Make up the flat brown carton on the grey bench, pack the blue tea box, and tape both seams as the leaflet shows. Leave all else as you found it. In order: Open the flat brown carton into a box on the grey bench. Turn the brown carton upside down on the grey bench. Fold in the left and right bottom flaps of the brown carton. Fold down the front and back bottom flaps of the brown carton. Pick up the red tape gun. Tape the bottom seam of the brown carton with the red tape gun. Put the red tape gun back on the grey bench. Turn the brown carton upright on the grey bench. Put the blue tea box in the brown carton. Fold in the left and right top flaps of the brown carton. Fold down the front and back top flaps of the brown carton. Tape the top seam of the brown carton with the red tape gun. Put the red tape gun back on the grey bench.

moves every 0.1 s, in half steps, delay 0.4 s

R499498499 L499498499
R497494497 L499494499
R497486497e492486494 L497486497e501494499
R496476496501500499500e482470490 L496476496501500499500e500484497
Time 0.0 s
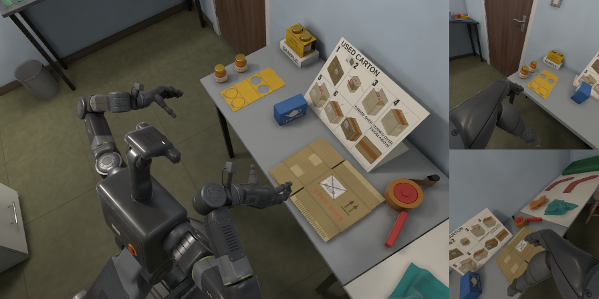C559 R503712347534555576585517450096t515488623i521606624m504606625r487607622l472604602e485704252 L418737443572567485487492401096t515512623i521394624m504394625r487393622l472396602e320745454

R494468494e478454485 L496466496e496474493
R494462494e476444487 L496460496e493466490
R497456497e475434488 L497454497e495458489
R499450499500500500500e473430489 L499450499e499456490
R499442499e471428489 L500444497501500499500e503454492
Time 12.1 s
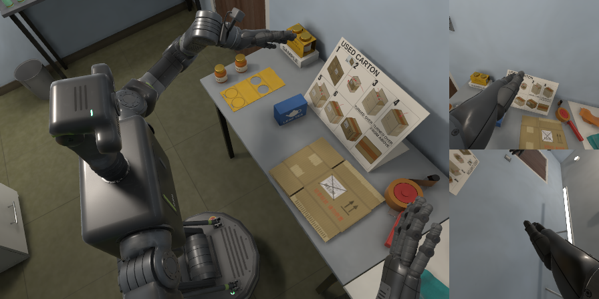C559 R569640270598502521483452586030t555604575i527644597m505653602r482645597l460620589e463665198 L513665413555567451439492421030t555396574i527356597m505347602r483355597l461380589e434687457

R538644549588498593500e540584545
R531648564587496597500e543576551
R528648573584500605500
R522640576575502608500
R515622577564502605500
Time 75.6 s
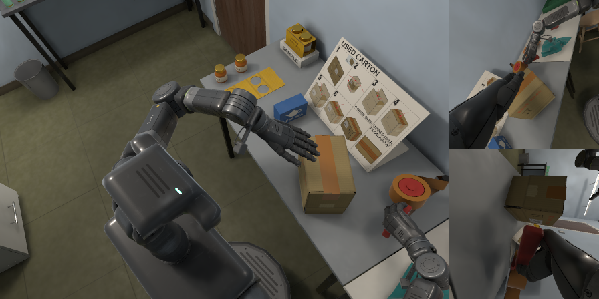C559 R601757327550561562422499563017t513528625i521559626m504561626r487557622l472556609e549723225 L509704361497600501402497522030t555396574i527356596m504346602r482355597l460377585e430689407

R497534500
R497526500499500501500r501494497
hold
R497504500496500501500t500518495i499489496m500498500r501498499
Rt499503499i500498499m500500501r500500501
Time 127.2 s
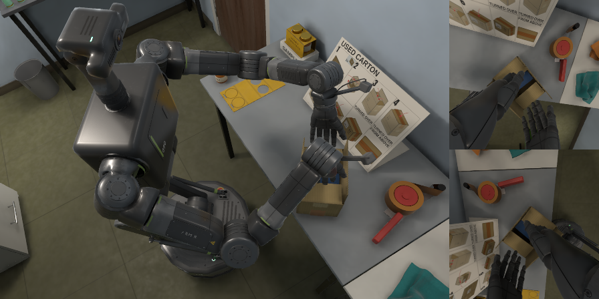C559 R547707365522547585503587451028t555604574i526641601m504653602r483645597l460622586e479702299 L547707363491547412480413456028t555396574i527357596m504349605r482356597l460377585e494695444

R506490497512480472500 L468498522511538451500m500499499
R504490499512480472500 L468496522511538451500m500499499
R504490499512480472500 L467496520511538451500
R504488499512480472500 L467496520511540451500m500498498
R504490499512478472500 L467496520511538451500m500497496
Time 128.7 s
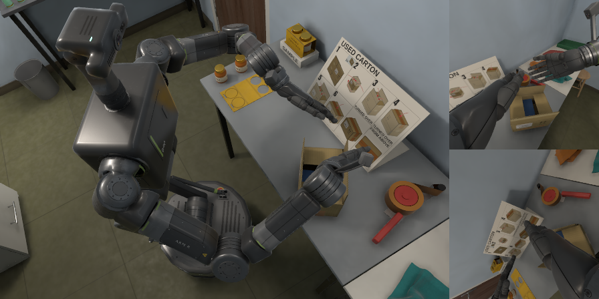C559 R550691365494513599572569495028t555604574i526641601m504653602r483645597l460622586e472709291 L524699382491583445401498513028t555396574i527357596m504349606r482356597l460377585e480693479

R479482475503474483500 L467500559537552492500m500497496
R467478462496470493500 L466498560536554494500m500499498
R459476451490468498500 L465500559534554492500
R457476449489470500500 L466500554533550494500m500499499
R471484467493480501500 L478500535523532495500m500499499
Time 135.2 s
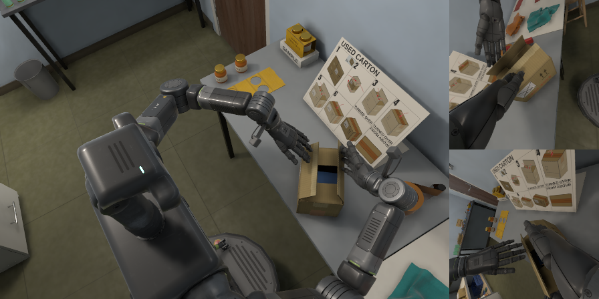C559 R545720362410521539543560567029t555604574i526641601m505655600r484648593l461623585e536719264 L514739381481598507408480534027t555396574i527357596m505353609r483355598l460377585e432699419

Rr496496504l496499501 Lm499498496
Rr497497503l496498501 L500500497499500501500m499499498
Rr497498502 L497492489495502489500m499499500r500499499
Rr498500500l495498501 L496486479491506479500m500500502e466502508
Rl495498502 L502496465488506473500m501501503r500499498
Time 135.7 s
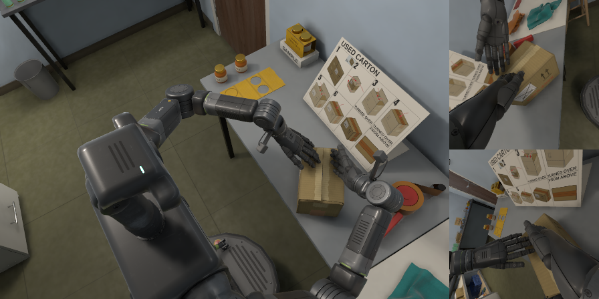C559 R541726363410521539543560567028t555604574i526641601m505653602r483644599l462624584e533722263 L517745381482598507408480534031t555396574i527357596m504343595r483355598l460377585e433702417

Rl494498502 L512510452488504473500r499500500
Rr498501499 L518524444488502473500m502502503r500501501
Rr498501498 L523528443488500473500m501503504
Rl494499501 L523532443488500473500i500501501m501503505
Rr499502497 L524532444488500473500i501501502
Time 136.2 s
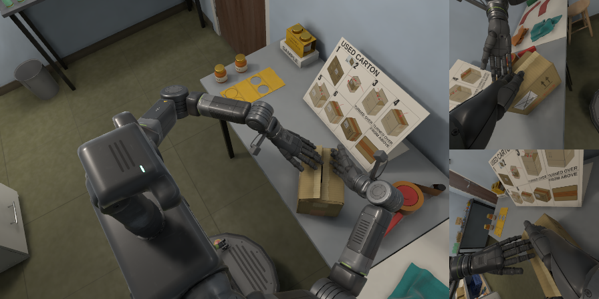C559 R542726363410520538542560568028t555604574i526641601m505654602r482642600l462623585e533722263 L519745374500600500407500537032t555396574i527357596m503342596r482354596l460377585e427705417

Rr499503497l493499500 L519536459491500476500i501501502
Rl494496503 L515538475492500480500i501501502m500501501
Rl494495504 L510544485493500481500
Rr499502497l493500498 L509544486493502481500i502502502
Rl494503494 L509546486493502484500i502503503
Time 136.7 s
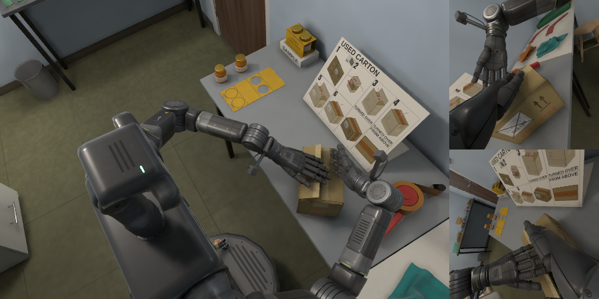C559 R541726363410520538542560568028t555604574i526641601m505654602r482643599l461623586e533722263 L527752361524596490410526536030t555396574i526355596m505346601r482355598l460377585e424716410

Rr498503497l495505493 L509542489495502486500
Rl495505492 L503528492496500490500l502501502
R499502499l495504492 Lt499500501i502502502
R500476497r498502497l496504492 Lm500501501
R500444492r498501499 Lt499500502l501501501
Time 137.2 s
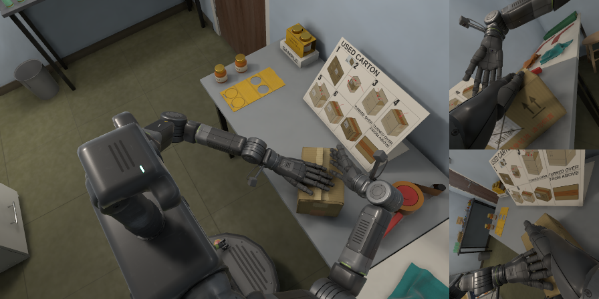C559 R541726363410520538542560568028t555604574i526641600m505654602r483645597l459619590e533722263 L531761357540590484416543534030t555396574i526356596m505346601r482355597l459376584e420723405

R498422472r500501499l500502496 Lt500501502i501502503l501502502
R491422447r501501499l504500501 Lt501501502m500501502r500501500
R488430429
R486436428l503499503 Lt501502502i501502502r500501501l501502502
R490458452 Lt502502502i501503503m500500501r500501502
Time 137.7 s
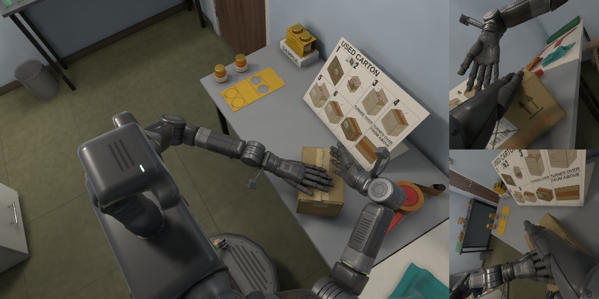C559 R540716361409518538541561568028t555604574i526641600m505654602r481647596l456623582e535720262 L531762357543588482418547533029t555395573i527356596m504346601r482354597l460376584e419724404

L497512500t502502502
R500496497 Lt502502502m500501501
Lm500502502l502502503
Lm500501500
Lt502502502m500501501l501502502
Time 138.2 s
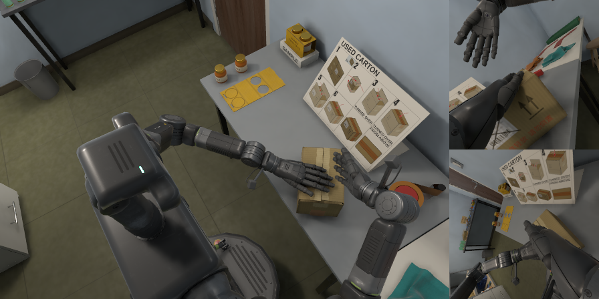C559 R538704348409518538541562567028t555604574i526641600m505654602r482647595l460623585e538719253 L531762357543588482418547533029t555396574i527356597m504346602r482355597l460377585e419724404

Lm500500499
R501500499 Lm500500499
Lm500500499
Lm500500498l500500501
R500498500 Li500501501m500500498
Lm500500498
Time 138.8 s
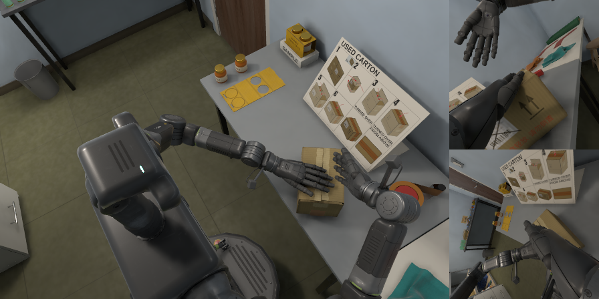C559 R538704348409518538540562568028t555604574i526641600m505654602r482647595l460623585e538719253 L531762357543588482418547533029t555396575i527357597m504347603r482355598l461378586e420724404

Lm500499496
Rt503498501i500501499 Lm500498495l500502502
Rt519481512i499493507m500493507r501498502 Lm500498495r501501500
Rt521453530i497480517m499481516r502491509l502497504 Lm500499499
Rt500424544i496474519m499467520r504477519l505495507 Lm500502504l500501500
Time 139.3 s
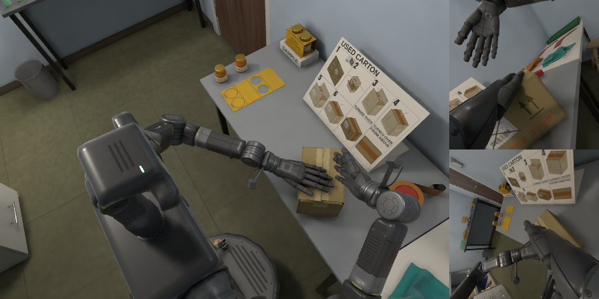C559 R539704349409518538540562568028t555604574i526641600m505654602r482647595l460623585e538719253 L531762357543588482418547533029t555396575i527357597m504347603r482355598l460377586e419724404

Rt457410540i496476515m499465516r504472519l509489512 Li500501502
Rt442428521i498484508m500475508r503478514l509487512 Lm500502503r499500500
Rt458459505m500485503r502482508l506491508 Lt502502501r499500500l500502502
Rt482480497r501488505l503495504 Li500503504
Rt491492498l502496503 Lt502501501i499504505
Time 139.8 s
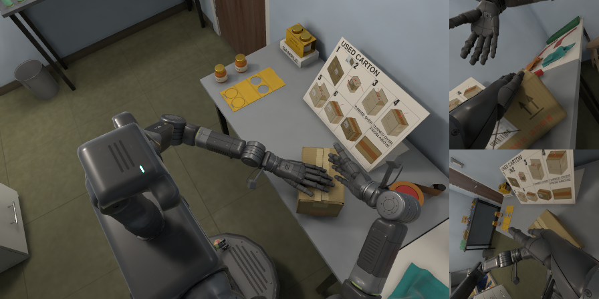C559 R539704349409518538540562568051t576562603i523622616m504635617r484637605l462621589e538719253 L531762357543588482418547533030t555396575i527357597m504345599r483355597l460378586e420724404

R511506495506494489500t494505500i500494502m500493500r500492501l501493504 Lt505502501i499505505r501501502
R531518489514484468500t495511501i500489502m500488500r500488500l501490506 Lt504502501i500502501r500500501
R547526486518478452500t498514501i500488501m500489500r500489500l501491505 Lt502502501i500504503
R551530484520474445500i500490500m500489500r500489500 Li500501500l501501502
R551532484521474444500i500492499m500489500r500488500l501493503 Lt501502502i500501501
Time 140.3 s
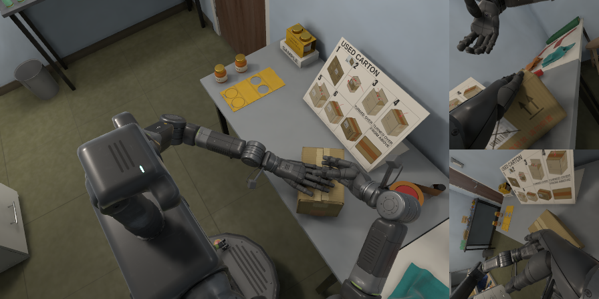C559 R539704349409518538540562568096t520489624i521606624m504607626r487607622l471607601e538719253 L531762357543588482418547533030t555396574i527356597m504346601r482355596l460378585e420723404

R548530484521474444500i500492500m500490500l500491503 Lt504503502m500501501
R547532483521474444500t500502498i500497500m500495500r500496500l500496502 Li500501501l500500501
R546532481521472444500t500497500m500499500r500498500l500496501 Lr500501501
R546532481523474445500t501507500i500495499m500497499l500498500 Lt503502502i500501502m500501502l499500500
R547532483523474445500t500501500i500499500m500499500r500499500 Lt502502502i500501501
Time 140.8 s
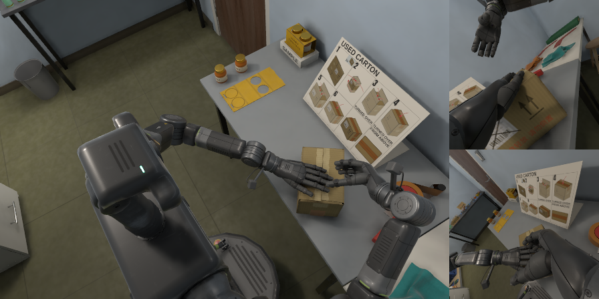C559 R551713345417550525544530585069t515504626i521589626m504588626r487588622l472593608e540715253 L531762357543589482418546533030t556396574i527357596m504346601r482355597l460378586e420724404

R546536481521472444500i500499500 Lt501501502i500502502
R546538481520472442500t500500499i500499500 Lt499501502i500502502m500500501l500501501
R546542481517472442500t500511500i500493500m500497500 Lt498500502l501500500
R544542480513472444500t500501500i500499500m500500499 Lt495500502m500501501r501501501l500500499
R543542481508472442500t500501500i500502500m500501500 Lt495499501i500503504
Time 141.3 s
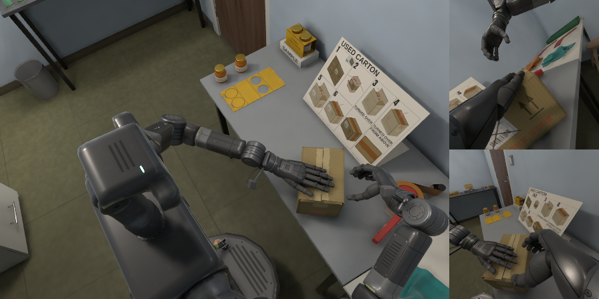C559 R564722341444580522528493596062t515507625i521584625m504584625r487585622l472587609e541715250 L531762357543589482418547533030t556397574i527356596m504346602r482355597l460377585e420724404

R543546481507472441500m500502500 Lm500502502r501501501
R541548483508472442500 Lt495499501i500502503m501500500
R543550481508472442500 Lm501501501
R543550481507472441500 Lm501500499l501499498
R544552480507472441500 Li501501501m501500499l501499497
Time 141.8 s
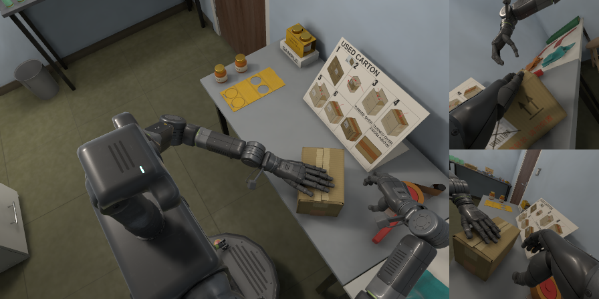C559 R578734336484596524494475597059t515510625i521583625m504584625r487585622l472587609e540716247 L531762357543588483418547533029t554396575i526357597m504347603r482355597l460378586e419724404

R544552480507472441500 Lr499500500l501498496
R544554480507472441500 Lm501500498l501498495
R544554480507472441500 Li501501501l500497494
R546556481507470441500 Lm502500498l500497495
R536544485505476453500 Lm501502499l500501501
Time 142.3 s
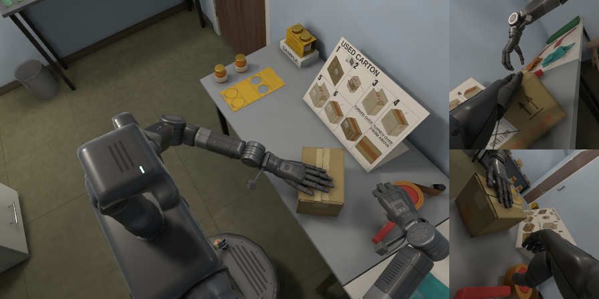C559 R591747332526591532459480589059t515510624i521584625m504584625r487585622l472587609e537719243 L531762357543588483418547533028t552395575i526357597m504347603r483356598l460378586e419724404

R519522493502488476500 Li502502502r501500501l500502503
Lm500497497
Lm500500502l500501503
R499498499500500500500 Lm499498501r501503503l500501502
Li502503503m499502503r501504504l500501501
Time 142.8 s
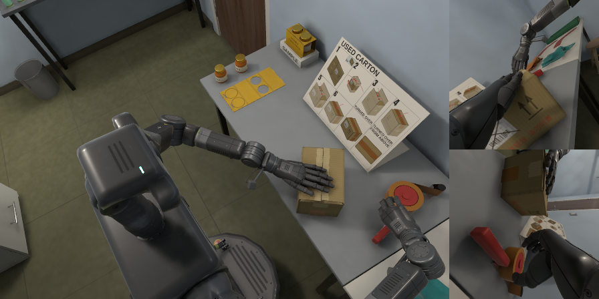C559 R602759328554570547435499576060t515510624i521584625m504584625r487585622l472587609e533723242 L531762357543588482418547533028t551395574i526356596m505347600r482354596l460375582e419724404

R500498500 Lr500503503l500503503
Li502503503r500501500l499500500
Lm500500501
Li501503503l499499498
R498498504 Lr500501502
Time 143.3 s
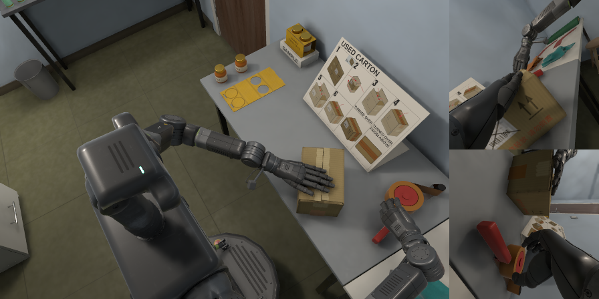C559 R602759328555569547435500576060t515510624i521584625m504584625r487585622l472587609e533723242 L531762357543588483418547533029t551395574i527357597m504346601r483355598l460377586e419724404

L497510503503500506500l500500499
Li501503504l500500498
Lr500501501l500500498
Ll500500497
R499502499 Li502502503m500501500l500499497
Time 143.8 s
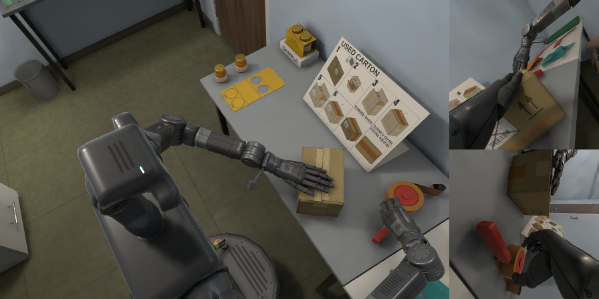C559 R602759328554570547435500576060t515510624i521584625m504584625r487585622l472587609e533723243 L531762357543589483418546533028t551395574i527357597m504346601r482355597l460378586e420724404

R499524499 L497512503l500499496
R497546500t500503500i500497500m500497500r500497500l500497500 Li502501502l500499499
R497554500i500498500m500499500r500495500l500495500 Li501505505l500500501
R500548500t501513499i500494500m500497500 Li500506506m500501501r500501501l500500501
R500542500t500503500i500497500m500497500 Li501503502l500501502
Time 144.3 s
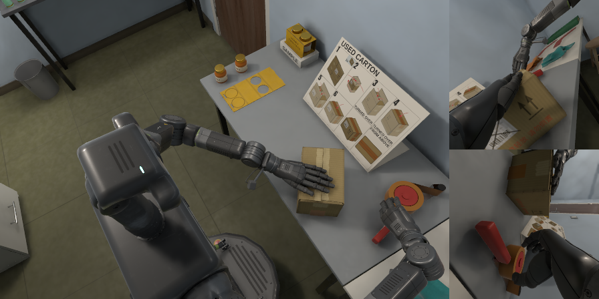C559 R602760328555569547435500576060t515510624i521584625m504584625r487585622l472587609e533723243 L531762357543589483418546533028t551395574i527356597m504346601r482355597l460377584e420724404

R499536501t500509499i500494499m500496499 Lt498500501m500500501
R500522500t499496500i499500500m500498500 Li501501500
Ri500501500 Li501501500
R500498500 Li500501500
Li500502500
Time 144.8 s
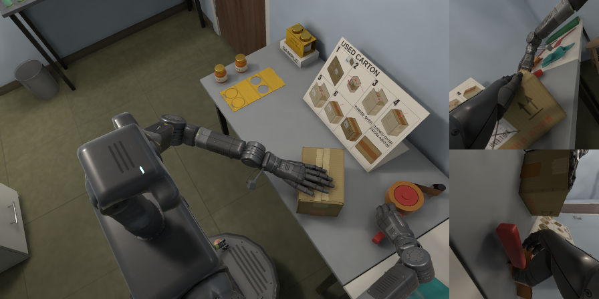C559 R602772328554570547435500576047t516518624i521579625m504581625r487580622l472582609e531725247 L531762357543588482418547533028t550395575i527357598m504347601r482356598l460377584e420724404

Lt499499500r500500501
Li500502500m501500500
Lt499500501i500503501
Lr500501501
R501498499 Lt502502501i500502501m500501500
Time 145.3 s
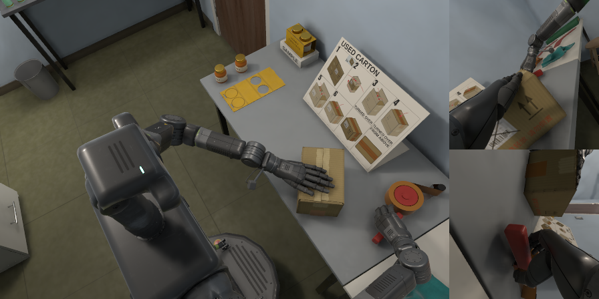C559 R602774328554570547435500576050t515515624i521579625m504580625r487580622l472582609e531726247 L531762357543589482418546533028t550395574i527357597m504346602r482355597l460377585e420724404

Lt501502502i500502502
Lt503503502m500501501
Lt502502502i500501503m500502502r500501501
Lt501501502m500501501r500500499
Rt500505500i500495500m500495500r500495500l500495500 Lm500501501r500501500
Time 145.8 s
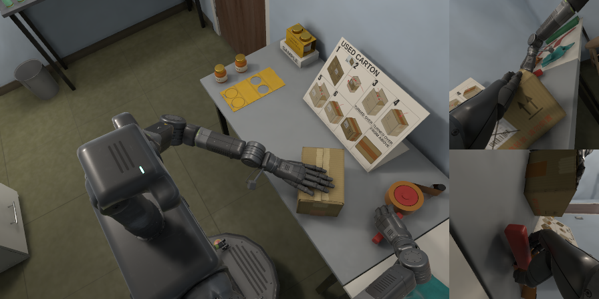C559 R602774328554570547435500576050t515514624i521579625m504580625r487580622l472582609e531726247 L531762357543589483418546533027t550394574i527358595m505346601r482355598l460377585e420724404

Lt500501502i499502503m500500501
Ri500495500m500495500r500495500l500495500 Lt501502501r499500499
Rt500504500i500495500m500495500r500495500l500495500 Lt502502501i499503503r499500498
Ri500495500m500495500r500494500l500495500 Li499502503r499500498
Rt500503500i500495500m500495500r500494500l500495500 Lr499499497
